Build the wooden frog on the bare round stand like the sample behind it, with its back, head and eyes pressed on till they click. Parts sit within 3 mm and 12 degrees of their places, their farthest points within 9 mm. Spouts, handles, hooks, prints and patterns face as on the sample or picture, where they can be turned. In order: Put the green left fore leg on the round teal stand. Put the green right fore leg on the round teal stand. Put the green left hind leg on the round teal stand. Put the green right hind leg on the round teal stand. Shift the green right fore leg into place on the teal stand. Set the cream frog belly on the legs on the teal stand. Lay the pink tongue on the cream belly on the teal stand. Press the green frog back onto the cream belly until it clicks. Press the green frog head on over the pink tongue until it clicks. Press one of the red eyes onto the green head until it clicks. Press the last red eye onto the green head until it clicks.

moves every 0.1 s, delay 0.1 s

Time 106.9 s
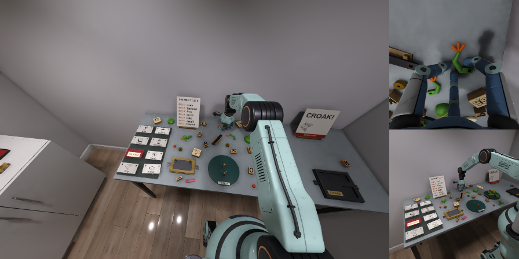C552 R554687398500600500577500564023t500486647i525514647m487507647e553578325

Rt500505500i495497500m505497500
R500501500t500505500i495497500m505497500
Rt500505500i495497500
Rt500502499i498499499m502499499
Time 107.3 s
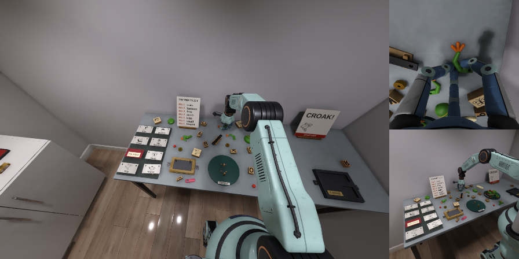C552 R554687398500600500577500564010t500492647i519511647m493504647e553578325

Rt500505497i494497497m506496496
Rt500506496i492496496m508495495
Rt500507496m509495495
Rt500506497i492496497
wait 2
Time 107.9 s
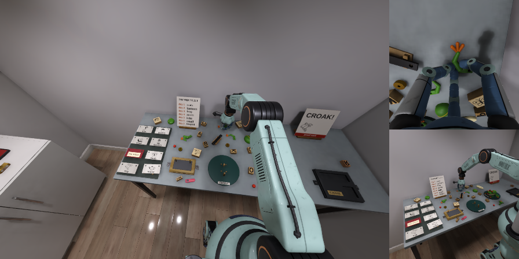C552 R554687398500600500577500564007t500493646i518510647m494504647e553578325

R500500500
R500498500
R500494500
R500492500
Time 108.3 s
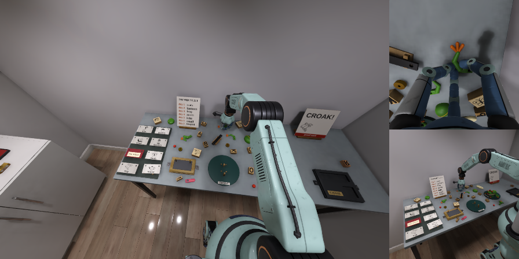C552 R555687398500600500577500564007t500493647i518510647m494504647e553578324

R500495500
hold
hold
R500492500
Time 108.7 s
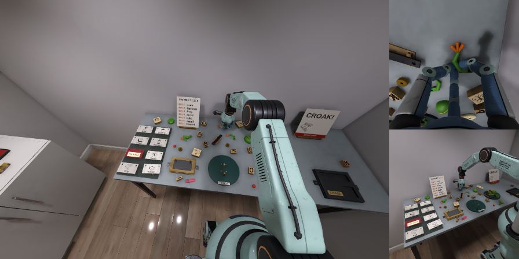C552 R554685398500600500577500564007t500493647i518510647m494504647e553576324

R500482500
R500469498500497500500
R500460494500492500500
R500456483500483500500
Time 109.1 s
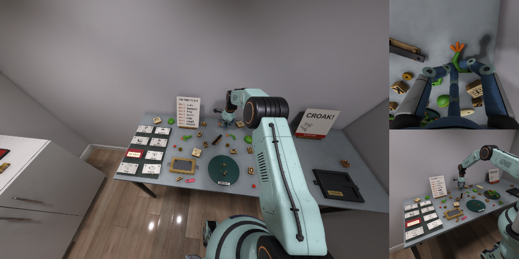C552 R554677398500600500576500565007t500493647i518510647m494504647e553571322

R499461470499475500500
R499472458499471500500
R499486450499470500500
R500495446499470500500
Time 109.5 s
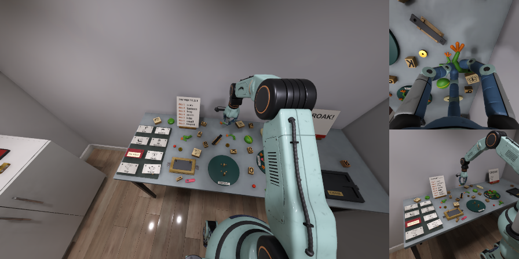C552 R554661386500600500550500587007t500493647i518510647m494504647e552550313

R500499445499470500500
R499500445500470500500
R499500445500470499500
R499500445499471499500
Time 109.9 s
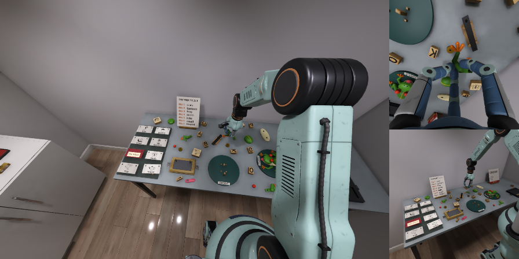C552 R554659363499600501507499600007t500493647i518510647m494504647e553534301

R499500446499471500500
R500501445499470500500
R500502446499471500500
R499507448499471500500
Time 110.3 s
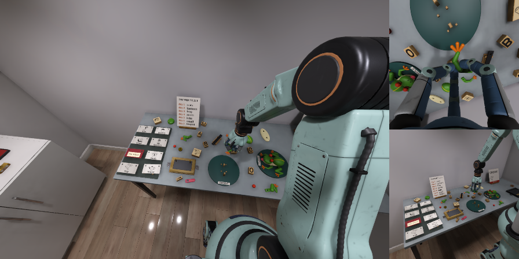C552 R553660338500600501462499593007t500493647i518510647m494504647e552524290

R499514452499472499500
R499523463499475499500
R499531475499478500500
R500532488499485500500
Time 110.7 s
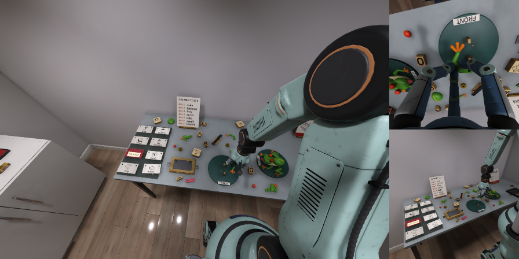C552 R553666318501600501428500569007t500493647i518510647m494504647e552522287

R500530495500492500500
R500521499500497500500
R500513500
R500506499
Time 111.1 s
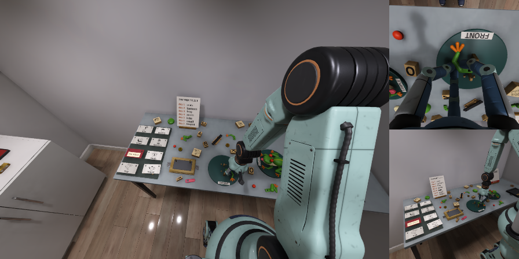C552 R553678314500600500418500557007t500493647i518510647m494504647e552530297

R500502500
hold
R500500500
hold
R501502500500501500500
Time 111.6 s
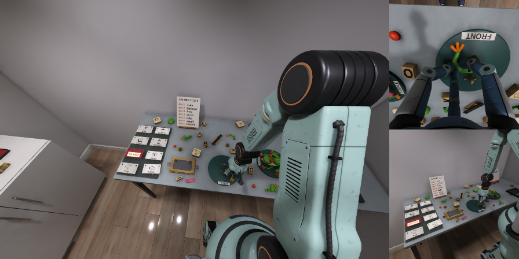C552 R553680314500600500418500558007t500493647i518510647m494504647e552531299

R502504501499501500500
R501505501
R500506501
R500506500
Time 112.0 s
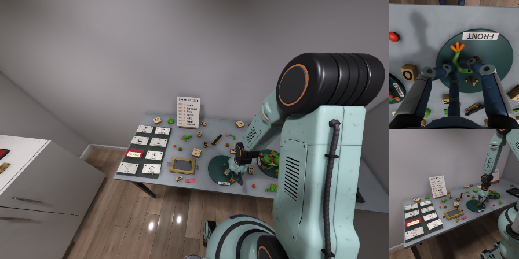C552 R553682314500600499419501558007t500493647i518510647m494504647e552533300

R500505500
R500504500
R500504500
hold
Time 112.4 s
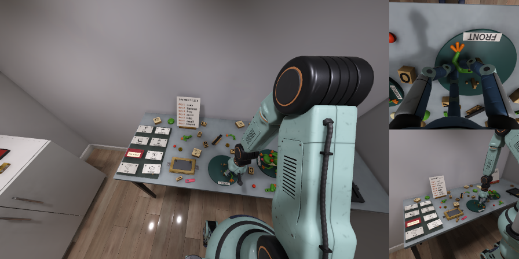C552 R553684314500600499419501558007t500493647i518510647m494504647e553535302

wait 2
Rt500504498i494497498m506496497
R500499500t500502499i498499499m502499499
R500498500t500499500i501501500m499501500
R500497500t500497500i503502500m497502500
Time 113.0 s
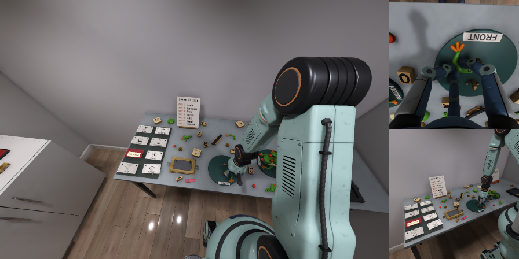C552 R553684314500600499419501558008t500493647i518510647m494504647e553535302

R500494500t500495500i504502500m496502500
R500489500t500482500i514508500m484509500
R500482500t500481500i512507500m484509500
R500479500i507504500
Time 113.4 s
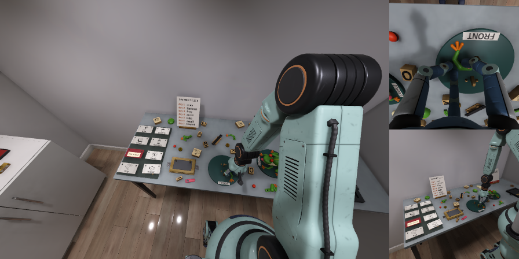C552 R553681314500600499419501558022t500485647i524513647m488507647e552533300

R500486499i499499500
Ri494497500
hold
Rm500500499
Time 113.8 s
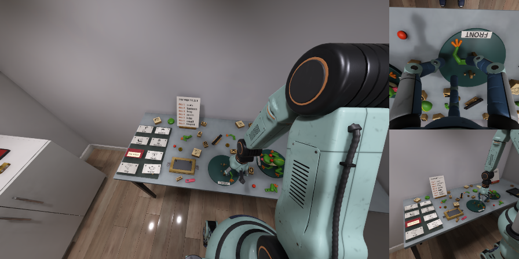C552 R553675314500600499419501558044t500471647i529516647m476514647e552528295

R500499500t500501500i498499499m501499499
R500492501500501500500
R500484502500502500500
R502473509500509500500
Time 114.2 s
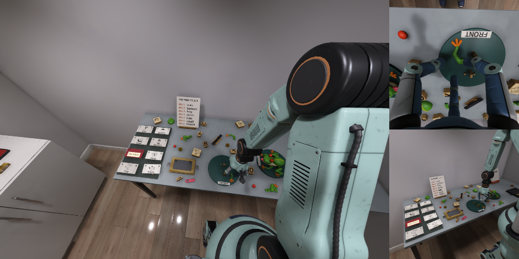C552 R553674314500600499419501559040t500472647i525514646m476514646e552527294

R504467519500516500500
R507472534500523500500
R509483546500529500500
R510493552500531500500
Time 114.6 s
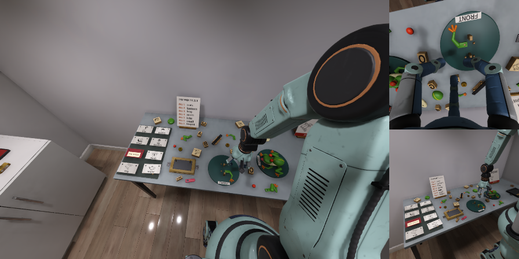C552 R555662323500600499434501576040t500472647i524514646m476514646e553521286

R511498554500531500500
R510500553500530500500
R510500553501531500500
R511500553501531500500
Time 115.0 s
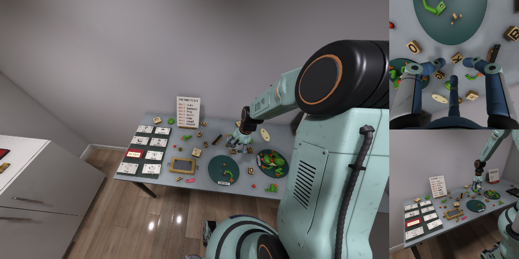C552 R559660346500600498476501597040t500472647i524514646m476514646e555528294

R511501553501531500500
R510504553501531499500
R509508550501530499500
R508518542501528500500
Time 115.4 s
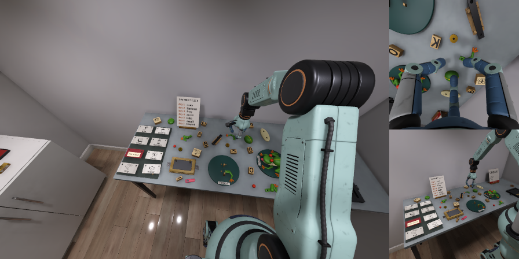C552 R564660369500600499522501597040t500472647i524514646m476514646e558539306

R506526532501524500500
R504530519501516500500
R502529508502509500500
R500521502
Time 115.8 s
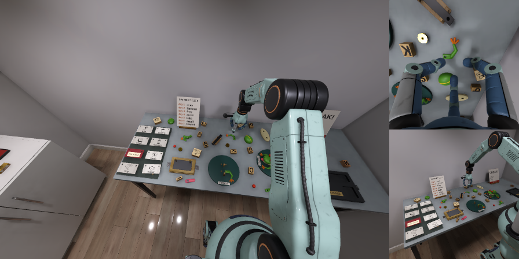C552 R567670383499600499555501584040t500472647i524514646m476514646e559555315

R500514500
R500507499
hold
hold
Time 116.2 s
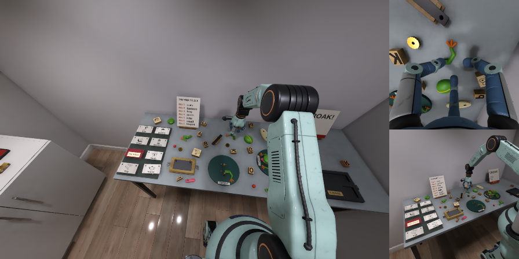C552 R567677384500600500557500582040t500472647i524514646m476514646e560558317

Rt500498500i492496501m508495500
Ri493496501m508496501
Rt500498500i492495500m508496500
Ri494496500m505497500
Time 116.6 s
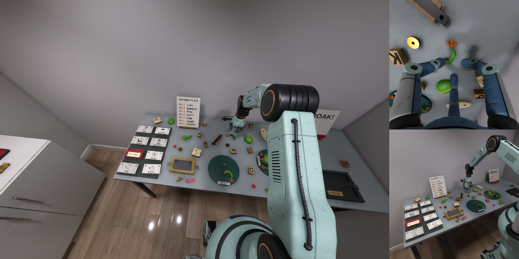C552 R567677384500600500557500582033t500471647i520512647m481511647e560558317

hold
Rm502499500
hold
hold
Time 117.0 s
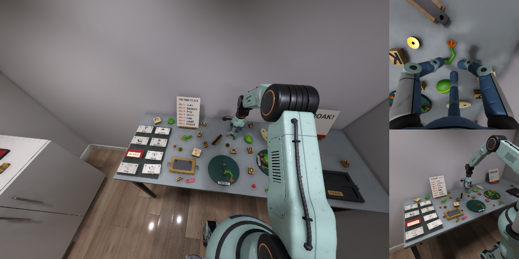C552 R567677384500600500557500582025t500470647i514508647m486508647e560558317

hold
R501509501
R502517502
R503520501
R502519500500501499500
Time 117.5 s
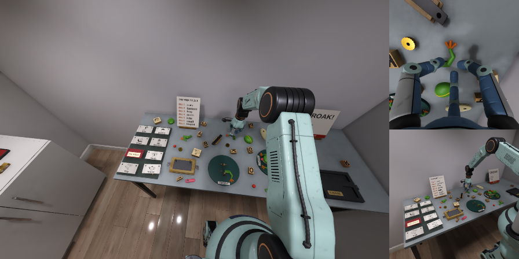C552 R568682384500600500557500582025t500470647i514508647m487508647e560561319

R501514500
R500509500500500500500
R500504500
hold
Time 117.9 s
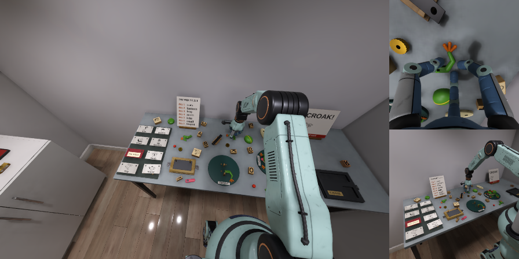C552 R568687384500600500558500582025t500470647i514508647m487508647e560566320

Ri499500499
R500501500
Rt500505500i495497500m505497500
Ri496498500
Rt500505500i496498500
Rt500505500i495497500m505497500
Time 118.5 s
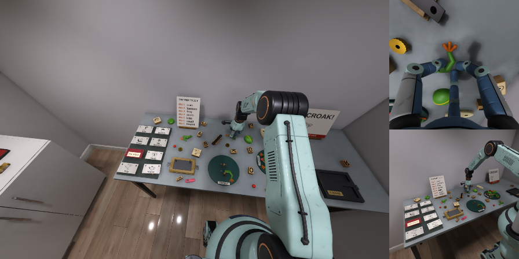C552 R568687384500600500558500582016t500474647i510506647m490506647e560566320

Rt500505500m505497500
Rt500505500i496497500m505497500
Rt500501500i498499499m502499499
Rt500504498i494497496m506497496
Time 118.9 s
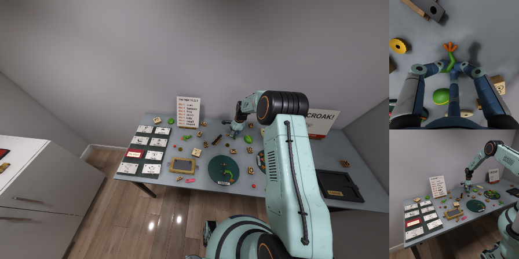C552 R568687384500600500558500582009t500479647i507504648m493504648e560566321

Rt500506497i492496495m508495495
hold
Ri492496496
hold
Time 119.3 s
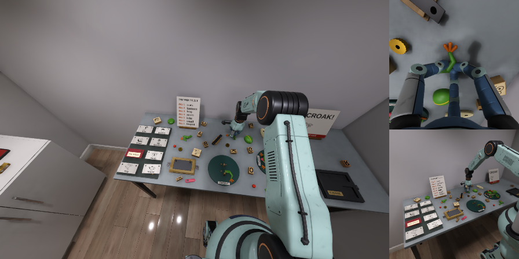C552 R568687384500600500558500582007t500479646i506503647m494503647e560566320

hold
R500499500
R500497500
R500492500
R500484500500499500500
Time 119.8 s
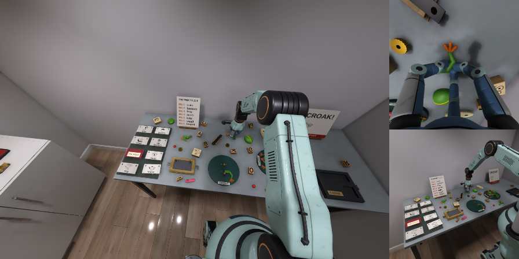C552 R568687384500600500558500582007t500479646i506503647m494503647e560565320

R499470499500496500500
R497458495500492500500
R492452486500484500500
R486454475500477500500
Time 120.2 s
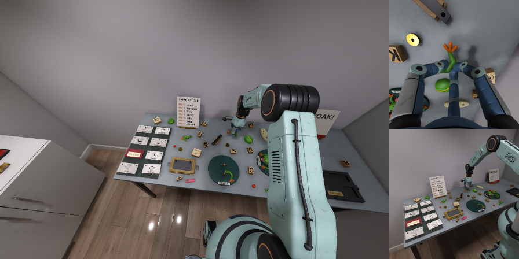C552 R568674383500600500552500585007t500479646i506503647m494503647e560556316

R479468463499473500500
R474483454499472500500
R472494451499473500500
R471498449499472500500
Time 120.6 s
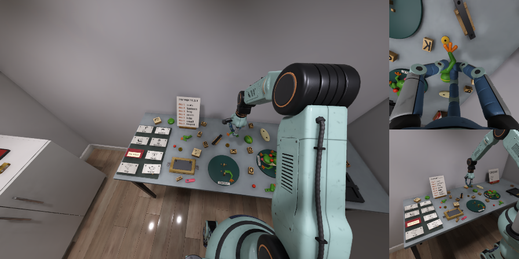C552 R559660369500600501517499599007t500479646i506503647m494503647e555538305

R471500448499472500500
R471501449499473500500
R471501449499473500500
R472501450499473500500
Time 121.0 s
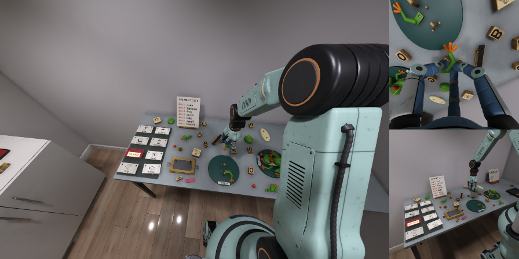C552 R546659346500600501475499597007t500479646i506503647m494503647e549527294

R472505450500473500500
R473512452500474501500
R479523463499476501500
R486532476499479500500
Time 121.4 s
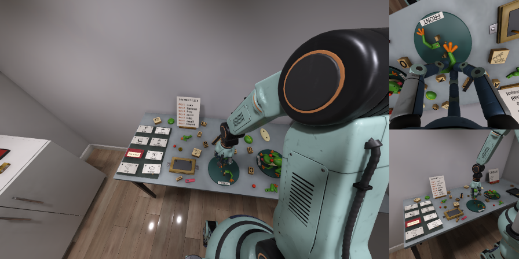C552 R534662324500600502438499579007t500479646i506503647m494503647e542521286

R493535487499486500500
R497531494499493500500
R499522498500497501500
R500514500
